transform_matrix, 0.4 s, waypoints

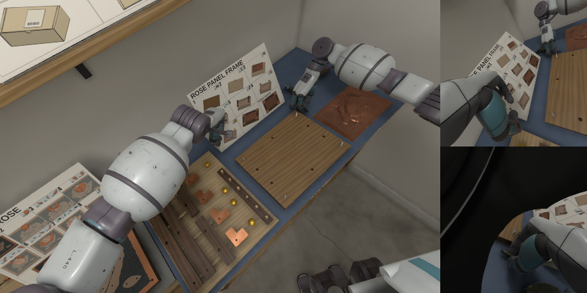R 778 -70 821, -14 -1 -99, -33 94 4, 5, tips 21 44 154, 30 70 155, 5 69 154. L 637 349 984, 1 1 -100, -91 41 0, 9, tips 24 -37 133, 26 -78 135, 8 -55 93. Base. Camera 186 352 1607, 54 1 -84, -24 -96 -16
right matrix: -0.934 -0.328 -0.143 0.778 -0.331 0.944 -0.007 -0.070 0.138 0.041 -0.990 0.821; gripper: 0.005; thumb: 0.021 0.044 0.154; index: 0.030 0.070 0.155; middle: 0.005 0.069 0.154
left matrix: -0.407 -0.914 0.006 0.637 -0.914 0.407 0.007 0.349 -0.008 -0.003 -1.000 0.984; gripper: 0.009; thumb: 0.024 -0.037 0.133; index: 0.026 -0.078 0.135; middle: 0.008 -0.055 0.093
base: 0.000 0.000 0.000

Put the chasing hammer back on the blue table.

right matrix: -0.933 -0.328 -0.147 0.778 -0.331 0.944 -0.009 -0.070 0.141 0.040 -0.989 0.820; gripper: 0.009; thumb: 0.021 0.043 0.154; index: 0.030 0.071 0.155; middle: 0.005 0.072 0.154
left matrix: -0.407 -0.914 0.006 0.637 -0.914 0.407 0.006 0.348 -0.008 -0.003 -1.000 0.985; index: 0.026 -0.078 0.136; middle: 0.008 -0.055 0.094
